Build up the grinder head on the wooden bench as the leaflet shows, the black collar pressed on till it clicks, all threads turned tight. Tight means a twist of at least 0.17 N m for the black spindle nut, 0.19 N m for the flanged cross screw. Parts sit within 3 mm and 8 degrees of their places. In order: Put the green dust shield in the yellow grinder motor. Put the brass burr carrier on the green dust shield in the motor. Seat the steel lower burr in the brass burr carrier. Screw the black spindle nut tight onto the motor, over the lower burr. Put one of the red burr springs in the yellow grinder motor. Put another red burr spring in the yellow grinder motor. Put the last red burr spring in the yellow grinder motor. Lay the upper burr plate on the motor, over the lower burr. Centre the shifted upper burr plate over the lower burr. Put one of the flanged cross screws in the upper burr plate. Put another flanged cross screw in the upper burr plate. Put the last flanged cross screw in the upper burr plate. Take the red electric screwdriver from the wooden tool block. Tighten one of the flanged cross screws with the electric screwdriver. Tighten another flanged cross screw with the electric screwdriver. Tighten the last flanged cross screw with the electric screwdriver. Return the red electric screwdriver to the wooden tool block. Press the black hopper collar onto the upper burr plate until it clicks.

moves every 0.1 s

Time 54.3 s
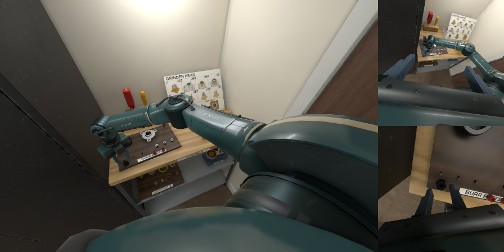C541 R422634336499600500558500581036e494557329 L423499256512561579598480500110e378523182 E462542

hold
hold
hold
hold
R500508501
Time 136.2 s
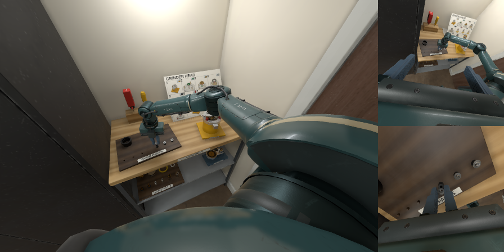C541 R456634364499600500600501509015e525556344 L423500256512561579598480500110e378523181 E462542

R500503500
R500505500
R500505500
R500505500
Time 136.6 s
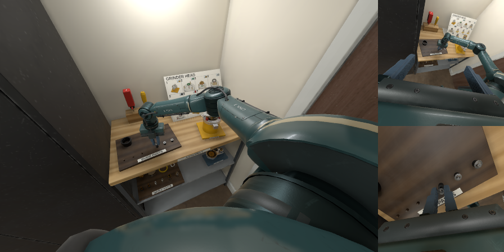C541 R456636364500600500600501509015e524557344 L423500256512561579598480500110e378523181 E462542

R500505500
R500505500
R500505501
R500505501
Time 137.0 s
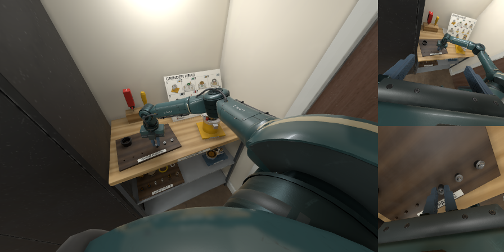C541 R455638364499600500600501509015e524558344 L423500256512561579598480500110e378523181 E462542

R500506500
R500506499
R500505500
R500504500
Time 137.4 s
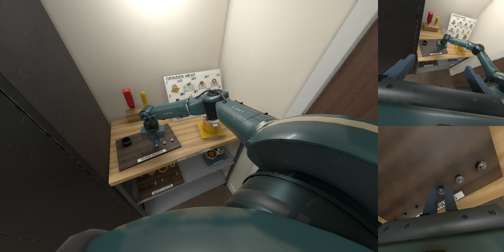C541 R455640364500600500600500510015e523559343 L423500256512560579598480500110e378523181 E462542

R500500500
hold
hold
hold
hold
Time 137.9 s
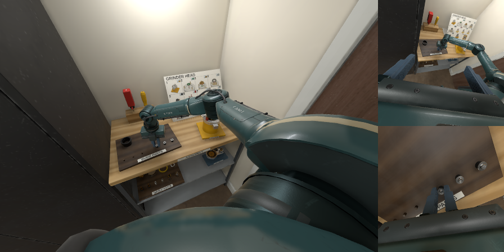C541 R456640364500600500600501510015e523559343 L423500256512561579598480500110e378523181 E462542

hold
R500500500500500500510
R500500500500500500507
hold
hold
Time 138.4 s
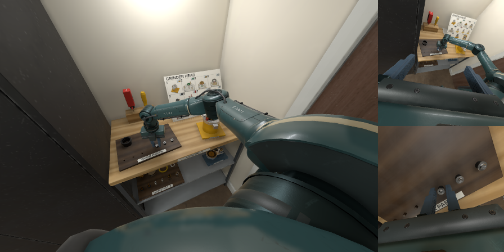C541 R456640364500600500600500510022e523559343 L423500256512561579598480500110e378523181 E462542

R500496500
R500486500
R501473501501501500536
R505460503504503499500
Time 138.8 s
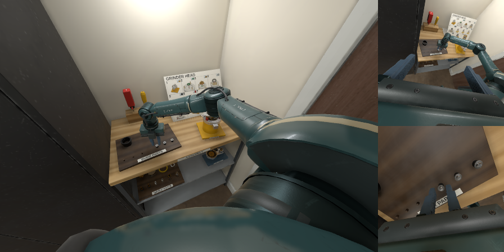C541 R456634364500600500600500509028e525556344 L423500256512561579598480500110e378523181 E462542

R510452507506505498500
R518450512508506497500
R526454516509507496500
R534460520510508496500
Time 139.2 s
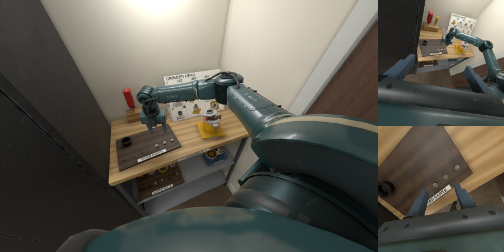C541 R463614368504599511600496501058e533546347 L423500257512560579598480500110e378523181 E462542

R539465522511509495500
R543470525512509494500
R546475526512508494500
R548480527511508494500
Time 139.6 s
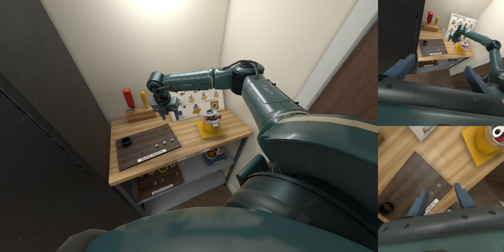C541 R480601378513596526599490487058e546539347 L423500256512560579598480500110e378523181 E462542

R550484527511509493500e527488497
R550487528511509492500e526492496
R551490528512508492500e526495495
R552494528511508491500
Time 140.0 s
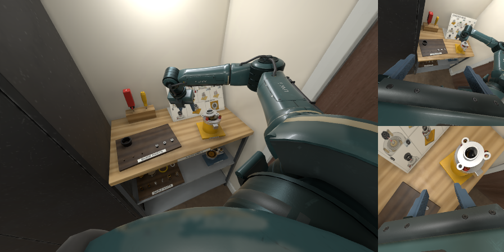C541 R501596390526588539595484473058e557535346 L423500256512560579598480500110e378523181 E462542

R552498527511508491500
R550502527511508490500
R545506524510508490500
R536509519509507491500
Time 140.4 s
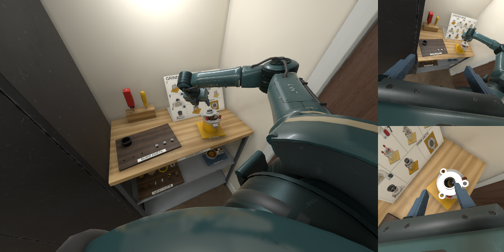C541 R521596400543577548588476460058e564537344 L423499256512560579598480500110e378522181 E462542

R525511513507505493500
R514511507505503494500
R506508503503502496500
R502505501
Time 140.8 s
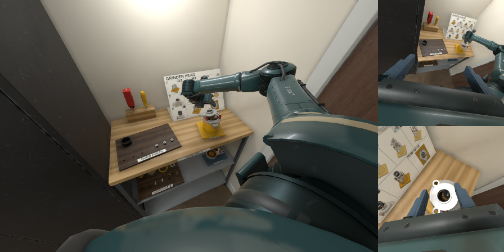C541 R529600404551569551584472453058e564539344 L423499256512561579598480500110e378522181 E462542

hold
hold
hold
R501504499501500501500
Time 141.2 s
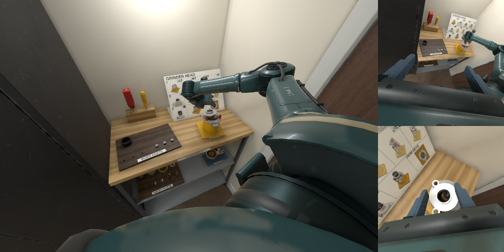C541 R529601404552569551584472453058e564539344 L423499256512561579598480500110e378522181 E462542

R502509498
R504513497501500501500
R503513498
R503512498
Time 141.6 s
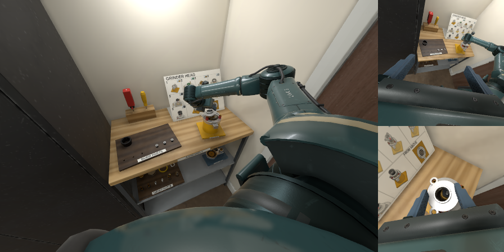C541 R530606403551569552584474452058e565541344 L423499256512561579598480500110e378522181 E462542

R502510499
R501506499
hold
hold
R500500500500500500470
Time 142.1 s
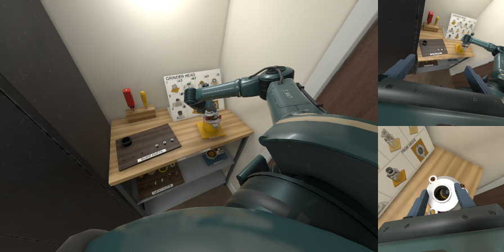C541 R531608403551569552584474452058e565542344 L423499256512561579598480500110e378522181 E462542

hold
hold
hold
hold
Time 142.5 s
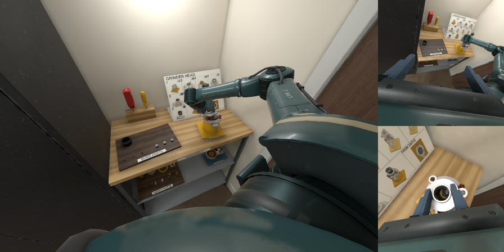C541 R531608403551569552584474452041e565542344 L423499256512561579598480500110e378522181 E462542

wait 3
R499495500
R499491501501499500500
R500489500501498502500
R502492499502496503500e510493496
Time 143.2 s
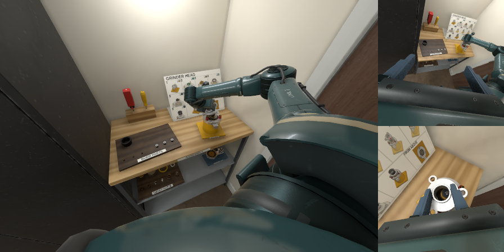C541 R531605403550569553585475453041e567541343 L423499256512561579598480500110e378522181 E462542

R502493500502495503500e514495495
R502495500502495503500e515498494
R502496499502495504500e514499494
R502497499502495504500
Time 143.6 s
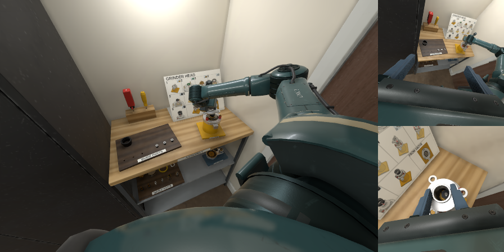C541 R531603403542570558589481459041e573540341 L423500256512561579598480500110e378523181 E462542

R503498500502495504500
R503499500501495503500
R502499500501494503500
R502499499502494504500
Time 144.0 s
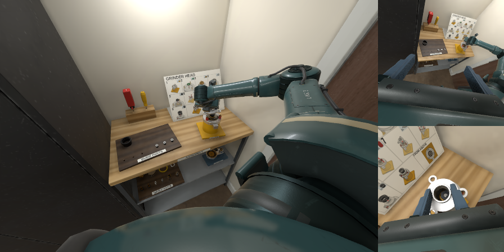C541 R532603403534571562593486466041e578540338 L423499256512561579598480500110e378523181 E462542

R503500499502495504500
R502500500502495504500
R502500500501495504500
R503500499501495504500
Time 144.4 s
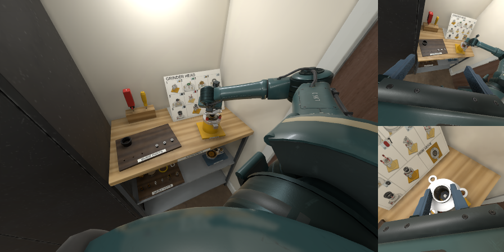C541 R533603403525571566596492473041e584540335 L423500256512561579598480500110e378523181 E462542

R502500499501495504500
R502500499501495504500
R502500500501495503500
R502500500501496503500
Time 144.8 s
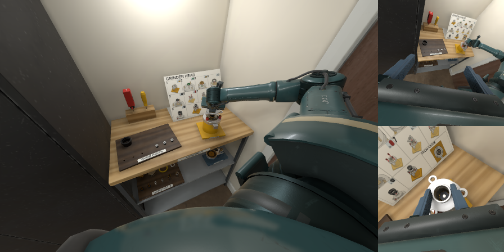C541 R534603402516571569598498479041e589541331 L423500256512561579598480500110e378523181 E462542

hold
R501499499500499501500
hold
hold
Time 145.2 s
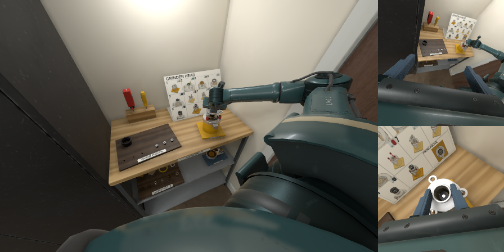C541 R535603402513571569598500482041e591541330 L423500256512561579598480500110e378523181 E462542

R499500500
R500502500
R500505500
R500506500
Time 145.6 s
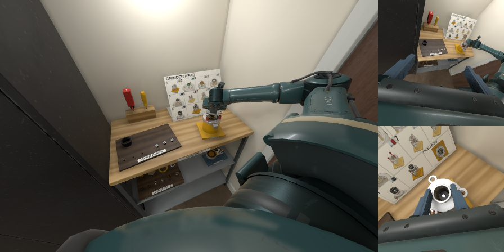C541 R535604402513571569598500482041e590541330 L423500256512561579598480500110e378523181 E462542

R500506500
R500505500
R500505499
R500505499
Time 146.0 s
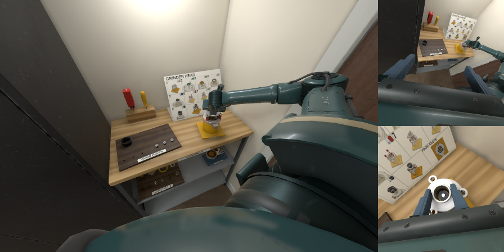C541 R535607402513571569598500482041e590542331 L423500256512561579598480500110e378523181 E462542

R500505500
R500505500
R500506500
R500506500
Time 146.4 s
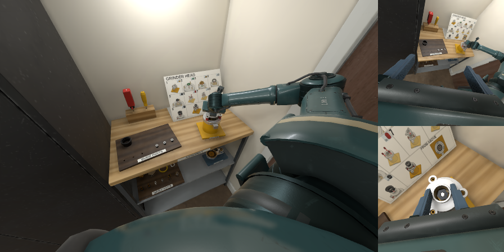C541 R535609402513571569598500482041e589542331 L423500256512561579598480500110e378523181 E462542

R500505500
R500500500
hold
R500500500
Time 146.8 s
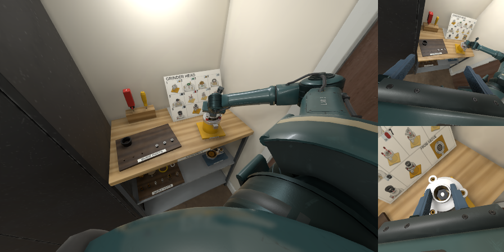C541 R535609402513571569598500482041e589542331 L423500256512561579598480500110e378523181 E462542

hold
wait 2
R500500500500500500513
hold
hold
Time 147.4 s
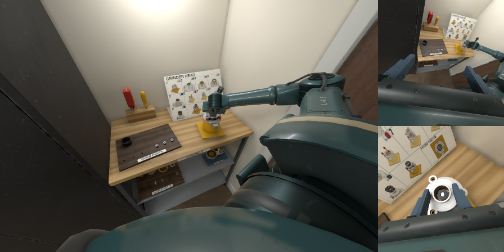C541 R535609402513571569598500482053e589542331 L423500256512561579598480500110e378523181 E462542

hold
R500499500
R500491500
R500483499
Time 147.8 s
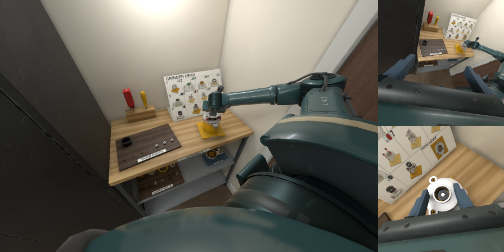C541 R535607402513571569598500482054e589542331 L423500256512561579598480500110e378523181 E462542

R499479499498500500500
R495481497496499500472
R479487490492497501500
R461496482487495502500
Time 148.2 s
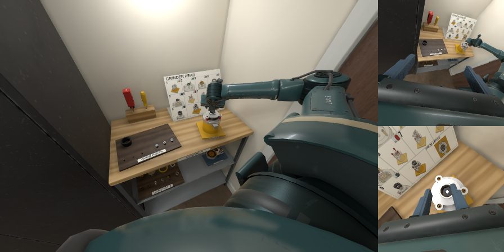C541 R529600400510576564599500485037e589541331 L423499256512561579598480500110e378523181 E462542

R449502477485495502500
R446506475486495502500e465492521
R446510474487495502500
R447511475487495502500
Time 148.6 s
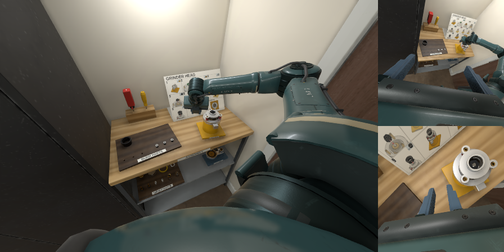C541 R507603389504588548600500492026e576538339 L423499256512561579598480500110e378523181 E462542

R447514475487496501500
R447515475487496501500
R448516474487496500500
R449518475487495500500e453505510
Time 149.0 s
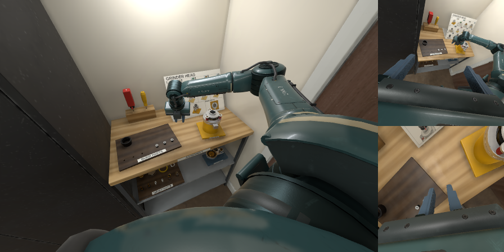C541 R485610379501595530600499498026e558539346 L423499256512561579598480500110e378523181 E462542

R449520475488495501500e454507507
R450522476488495501500e452510504
R453527476487496500500
R456529478488496500500
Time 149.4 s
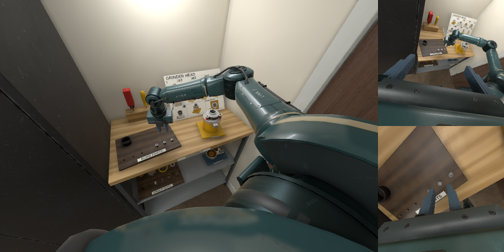C541 R465619369500599513600500504026e538543347 L423499256512561579598480500110e378522182 E462542

R465531482489496500500
R475531486491496500500
R486526492493497500500
R493519497496499500500
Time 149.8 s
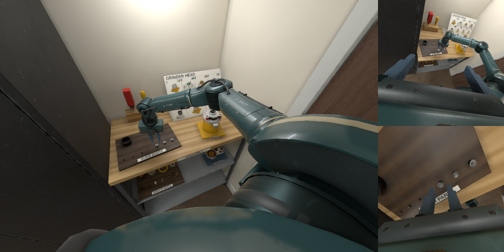C541 R456631364500600500600500509026e525551345 L423499256512561579598480500110e378522182 E462542

R498510500
hold
R501500500
hold
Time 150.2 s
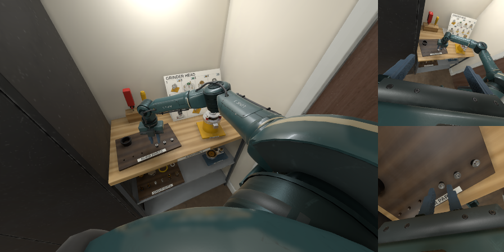C541 R455632364500600500600500509026e524553345 L423499256512561579598480500110e378522182 E462542

R501501500
R500507500
R500513500
R500515500
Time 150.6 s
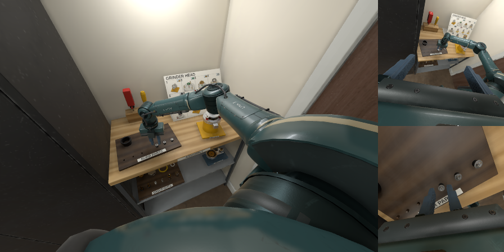C541 R455636364500600500600500509026e523554344 L423499256512561579598480500110e378522182 E462542

R500513500
R500508500
hold
hold
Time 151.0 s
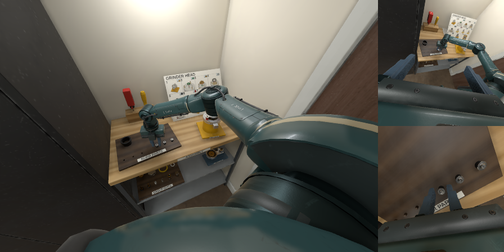C541 R455639364500600500600500508026e523556344 L423499256512561579598480500110e378522182 E462542

R500500499500499500484
hold
R500500500500500500500
hold
hold
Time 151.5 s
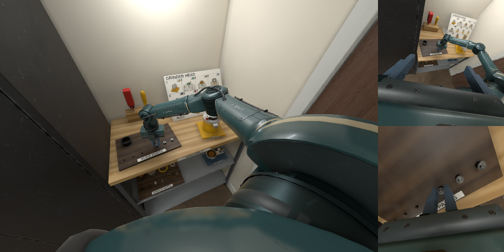C541 R455639364500600500600500509015e523556344 L423499256512561579598480500110e378522182 E462542

hold
R500489500
R502478501
R510466507500499500500
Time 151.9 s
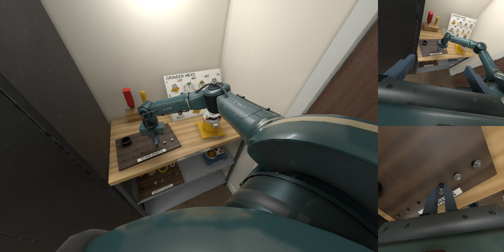C541 R456633364500600500600500509015e524554344 L423499256512560579598480500110e378522182 E462542

R520462513
R529463519499499500500
R536469522499498500500
R540474525500498500500
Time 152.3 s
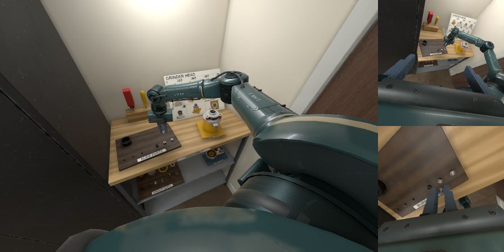C541 R469618372499600500599501511015e536547347 L423499256512560579598480500110e378522182 E462542

R542478527500498500500
R543481527e531488500
R543483528500499500500
R544485528500498499500
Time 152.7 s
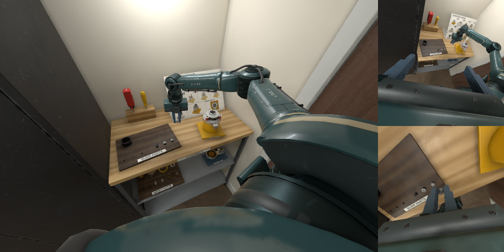C541 R486611384499600500599501514015e549542347 L423499256512560579598480500110e378523181 E462542

R545487528500498499500
R545488529
R545489529500499500500
R545491529500498500500
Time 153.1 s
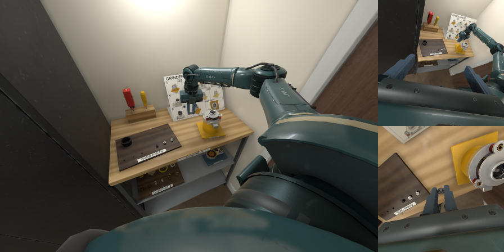C541 R505606395500600500599500516015e559541346 L423499256512560579598480500110e378523181 E462542

R545492528
R545494528501498500500
R544496528501498500500
R539499525
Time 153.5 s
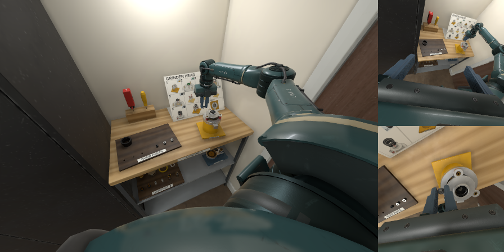C541 R524604407500600500598500518015e564541344 L423499256512560579598480500110e378523181 E462542

R532502520500499499500
R521505514500498499500
R513506509
R506504504
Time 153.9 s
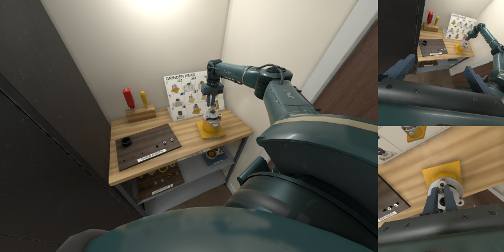C541 R532606412500600500598500520015e563542344 L423499256512561579598480500110e378523181 E462542

hold
hold
hold
R500502500
R500504500
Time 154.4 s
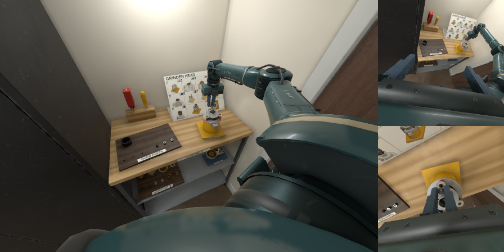C541 R532606412501600500598499520015e563542344 L423499256512561579598480500110e378523181 E462542

R500506500
R500506500
R500506500
R500505499
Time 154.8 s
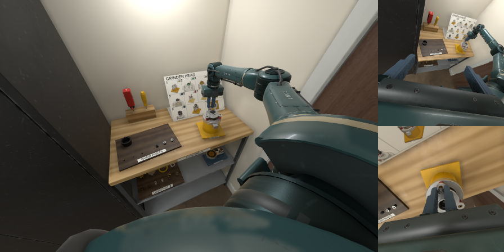C541 R532609412501600500598499520015e563543344 L423499256512561579598480500110e378523181 E462542

R500505499
R500505500
R500505501
R500505500
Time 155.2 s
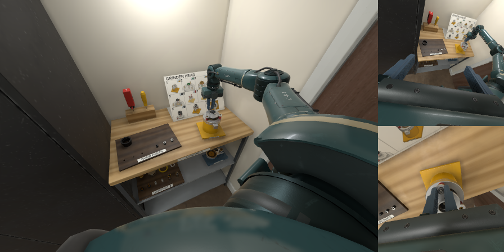C541 R532611412501600500598499520015e563544344 L423499256512561579598480500110e378523181 E462542

R500505500
R500505500
R500500500
hold
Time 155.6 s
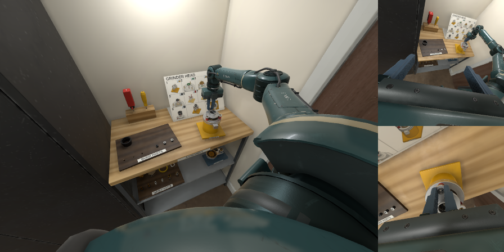C541 R533611412501600500598499520015e563545345 L423499256512560579598480500110e378523181 E462542

hold
hold
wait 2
R500500500500500500510
R499500500500500500507
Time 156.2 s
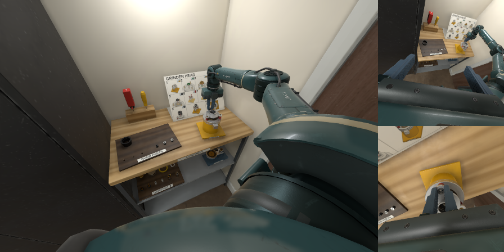C541 R533611412501600500598499520019e563545344 L423499256512561579598480500110e378523181 E462542

hold
R500500500
hold
R500496500
